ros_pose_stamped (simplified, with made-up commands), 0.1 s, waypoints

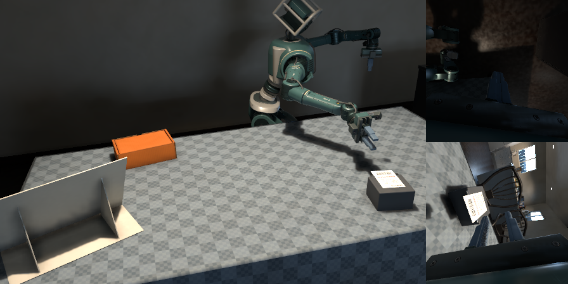R 281 -929 164, 27 -94 -21, 2 -21 98, 32. L 498 153 123, 0 0 -100, 100 1 0, 0. Base. Camera -95 -2320 853, -14 89 -44, 99 12 -6
right_pose: {position: {x: 0.2805, y: -0.9295, z: 0.1641}, orientation: {x: 0.771, y: 0.093, z: 0.099, w: 0.622}}
right_gripper: {position: 0.0320}
left_pose: {position: {x: 0.4980, y: 0.1527, z: 0.1227}, orientation: {x: -0.703, y: -0.711, z: -0.001, w: 0.003}}
left_gripper: {position: 0.0000}
base: {forward: 0.0000, left: 0.0000, turn_left: 0.000}

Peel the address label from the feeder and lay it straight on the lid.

right_pose: {position: {x: 0.2805, y: -0.9295, z: 0.1441}, orientation: {x: 0.771, y: 0.094, z: 0.100, w: 0.622}}
left_pose: {position: {x: 0.4980, y: 0.1527, z: 0.1017}, orientation: {x: -0.703, y: -0.711, z: 0.001, w: 0.002}}
base: {forward: 0.0003, left: -0.0001, turn_left: 0.001}
